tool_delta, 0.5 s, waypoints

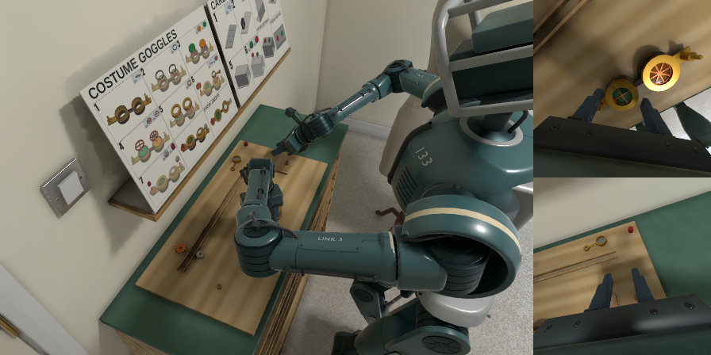R 37 825 951, -61 73 32, 46 0 89, 34. L -14 849 656, 1 100 0, 94 -1 34, 67. Base. Camera 911, 0 71 70, 100 0 0

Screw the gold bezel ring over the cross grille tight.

R499500500 L500501487500501403500 B500500500
